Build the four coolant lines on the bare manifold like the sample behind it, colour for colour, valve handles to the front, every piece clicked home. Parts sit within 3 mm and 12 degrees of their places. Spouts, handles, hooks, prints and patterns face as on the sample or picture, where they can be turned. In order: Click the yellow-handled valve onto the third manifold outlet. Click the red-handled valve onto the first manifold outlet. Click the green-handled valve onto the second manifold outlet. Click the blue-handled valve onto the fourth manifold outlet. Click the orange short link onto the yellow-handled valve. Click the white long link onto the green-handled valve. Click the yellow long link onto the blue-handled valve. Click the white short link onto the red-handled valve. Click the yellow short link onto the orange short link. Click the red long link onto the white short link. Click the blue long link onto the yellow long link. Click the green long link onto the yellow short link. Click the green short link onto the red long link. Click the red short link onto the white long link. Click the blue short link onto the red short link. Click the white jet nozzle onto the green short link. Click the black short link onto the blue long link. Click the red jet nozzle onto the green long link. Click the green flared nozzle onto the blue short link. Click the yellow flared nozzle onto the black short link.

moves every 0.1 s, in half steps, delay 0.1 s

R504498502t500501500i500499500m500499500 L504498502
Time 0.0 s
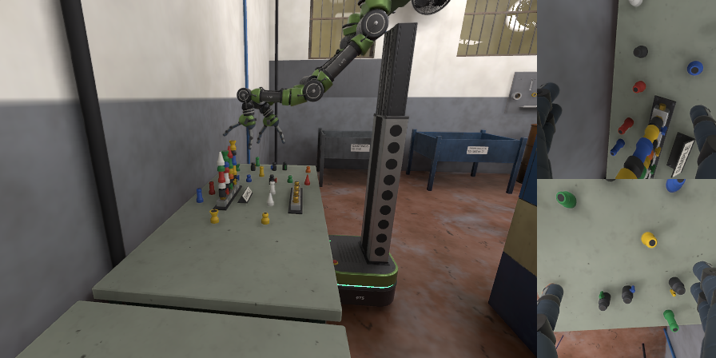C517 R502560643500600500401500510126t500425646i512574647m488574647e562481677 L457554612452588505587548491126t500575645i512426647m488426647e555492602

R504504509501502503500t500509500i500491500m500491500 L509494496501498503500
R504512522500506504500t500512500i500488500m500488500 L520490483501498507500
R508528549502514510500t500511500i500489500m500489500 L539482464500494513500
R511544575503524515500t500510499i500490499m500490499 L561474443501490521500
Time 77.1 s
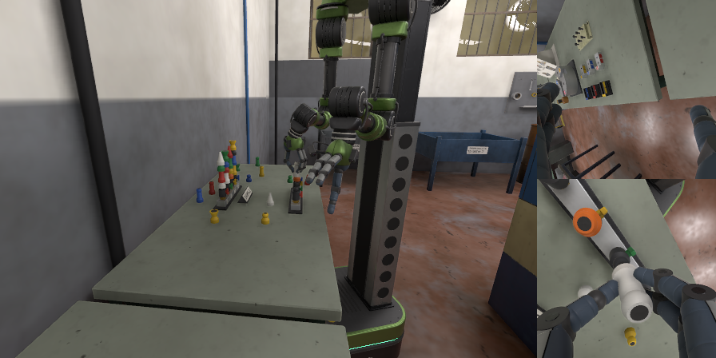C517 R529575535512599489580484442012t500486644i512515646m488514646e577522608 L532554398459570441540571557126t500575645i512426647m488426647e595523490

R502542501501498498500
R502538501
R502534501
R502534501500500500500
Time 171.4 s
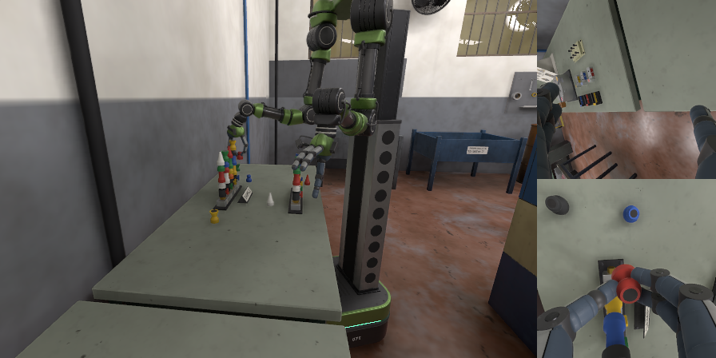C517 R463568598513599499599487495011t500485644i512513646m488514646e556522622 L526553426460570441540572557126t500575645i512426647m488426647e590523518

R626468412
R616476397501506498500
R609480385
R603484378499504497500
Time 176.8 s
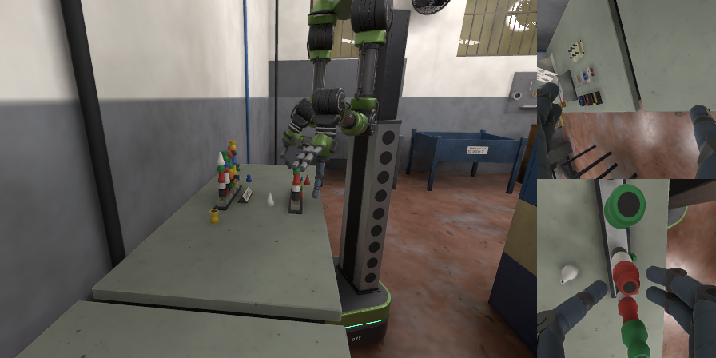C517 R528568535514599499598486490039t500472645i512528646m488527646e563522616 L526554426460570441540571557126t500575645i512426647m488426647e590523518

R423466541498502499500
R399490565
R389512589
R394530610500502500500
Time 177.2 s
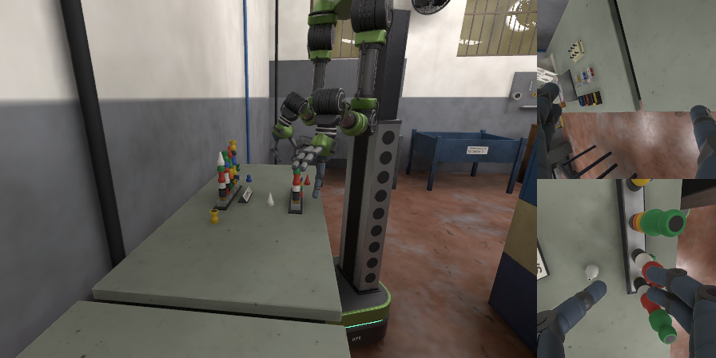C517 R516563542515599498598485489039t500471646i512528646m488528646e562522617 L526554426459570441540571557126t500575645i512426647m488426647e590523518

R404540622
R416546630
R423550633501500503500
R425552637
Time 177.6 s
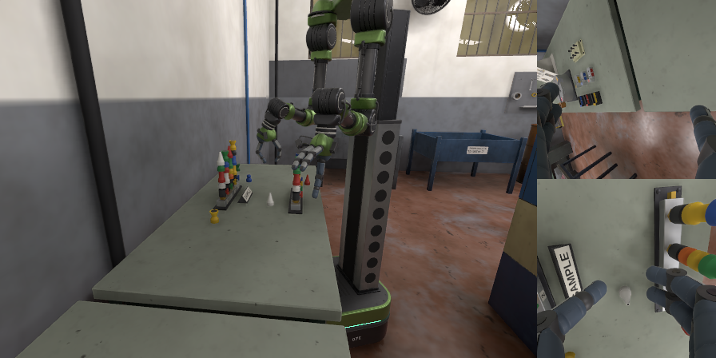C517 R499570561515599498598485488039t500471646i512528646m488528646e564523624 L526553426459570441540572557126t500575645i512426647m488426647e590523518

R428554636500498504500
R430554637
R432556638
R432554638
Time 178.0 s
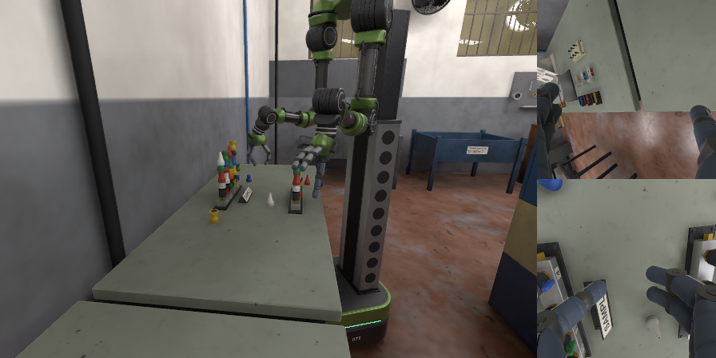C517 R487579583514599498598486489039t500471646i512528646m488528646e569522628 L526553426459570441540571557126t500575645i512426647m488426647e590523518

R432554638
R432556632501498503500
R438560621
R452560594
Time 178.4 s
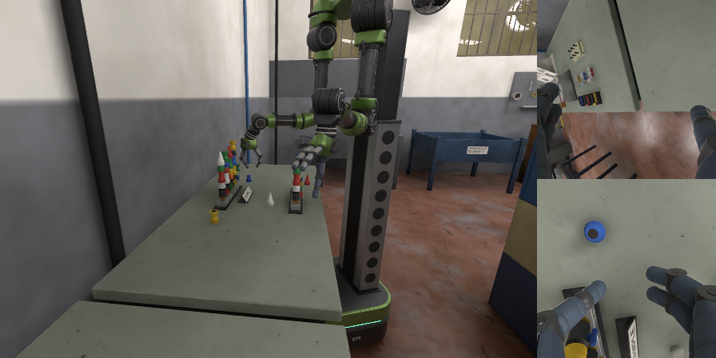C517 R475588605514599498598486490039t500471646i512528646m488528646e569522626 L526553426459570441540572557126t500575645i512426647m488426647e590523518

R470554563
R485540533
R495524513
R500510504
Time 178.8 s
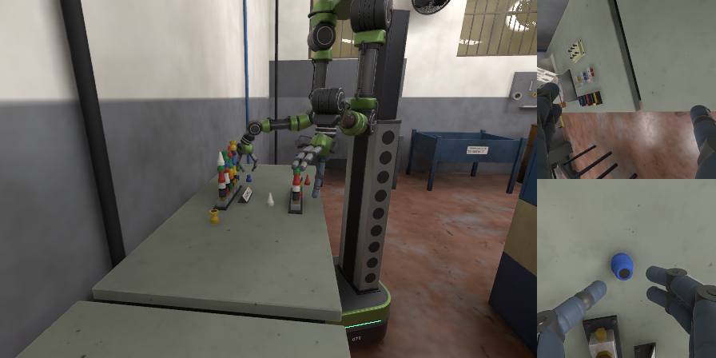C517 R470596615514599498599486490039t500471646i512528646m488528646e564523625 L526553426460570441540572557126t500575645i512426647m488426647e590523518

hold
hold
hold
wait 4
R503520499t500505500i500496500m500496500
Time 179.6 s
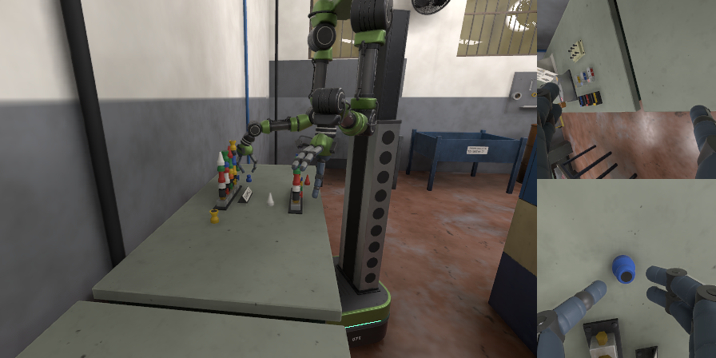C517 R470597616513599498599487490039t500471646i512528646m488528646e564523625 L526553426460570441540572557126t500575645i512426647m488426647e590523518

R503540499501500498500
R502552501t500505500i500496500m500496500
R500548500t500505500i500496500m500496500
R502532501t500505500i500496500m500496500
